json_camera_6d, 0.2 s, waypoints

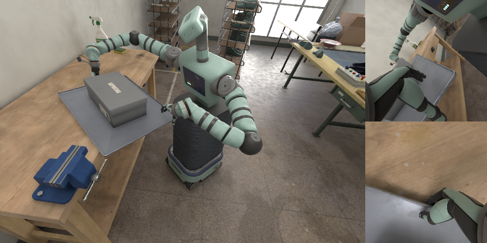R -556 -232 1077, 16 97 -18, -27 22 94, 0, tips 12 37 103, 18 49 104, 4 49 105. L -74 -21 887, -29 62 73, 54 73 -42, 81, tips 13 10 103, 18 -90 104, 3 -90 105. Camera 1490, 7 -74 -67
{"right": {"position": [-0.556, -0.232, 1.077], "rotation": [-0.949, 0.097, -0.299, -0.273, 0.217, 0.937], "gripper": 0.000, "thumb": [0.012, 0.037, 0.103], "index": [0.018, 0.049, 0.104], "middle": [0.004, 0.049, 0.105]}, "left": {"position": [-0.074, -0.021, 0.887], "rotation": [0.793, -0.271, 0.545, 0.537, 0.732, -0.418], "gripper": 0.081, "thumb": [0.013, 0.010, 0.103], "index": [0.018, -0.090, 0.104], "middle": [0.003, -0.090, 0.105]}}

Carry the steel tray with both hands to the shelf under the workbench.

{"right": {"position": [-0.555, -0.233, 1.076], "rotation": [-0.950, 0.095, -0.299, -0.275, 0.205, 0.939], "gripper": 0.000, "thumb": [0.019, 0.067, 0.083], "index": [0.016, 0.029, 0.095], "middle": [0.004, 0.037, 0.098]}, "left": {"position": [-0.096, 0.004, 0.865], "rotation": [0.596, -0.422, 0.684, 0.663, 0.739, -0.122], "gripper": 0.081, "thumb": [0.013, 0.010, 0.104], "index": [0.018, -0.090, 0.104], "middle": [0.003, -0.090, 0.105]}}
